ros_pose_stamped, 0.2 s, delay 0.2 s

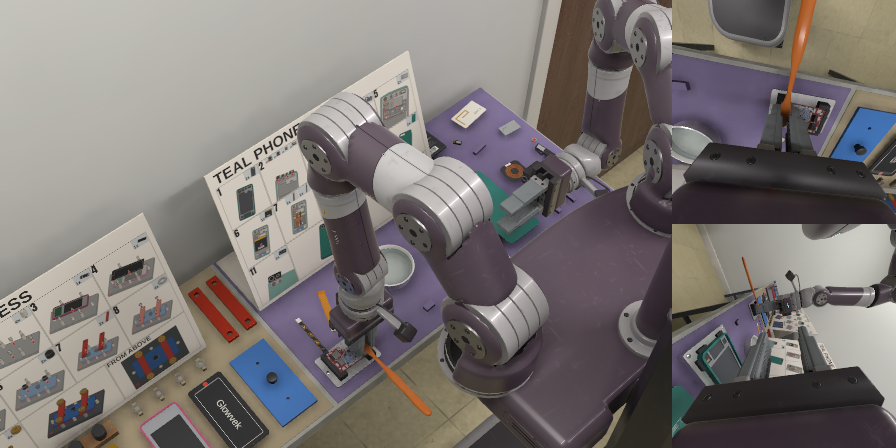R 271 -93 135, 0 100 -1, 1 1 100, 40. L 291 215 36, 1 1 -100, 0 100 1, 12. Base. Camera -296 679 1401, 48 -35 -81, -63 -77 -4
right_pose: {position: {x: 0.2714, y: -0.0930, z: 0.1346}, orientation: {x: -0.002, y: -0.709, z: -0.705, w: 0.004}}
right_gripper: {position: 0.0398}
left_pose: {position: {x: 0.2912, y: 0.2151, z: 0.0359}, orientation: {x: 0.000, y: 1.000, z: 0.003, w: 0.004}}
left_gripper: {position: 0.0118}
base: {forward: 0.0000, left: 0.0000, turn_left: 0.000}

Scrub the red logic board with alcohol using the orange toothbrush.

right_pose: {position: {x: 0.2718, y: -0.0928, z: 0.1345}, orientation: {x: -0.002, y: -0.709, z: -0.705, w: 0.005}}
left_pose: {position: {x: 0.3057, y: 0.2131, z: 0.0342}, orientation: {x: 0.001, y: 1.000, z: 0.002, w: 0.005}}
left_gripper: {position: 0.0000}
base: {forward: 0.0002, left: 0.0000, turn_left: 0.000}
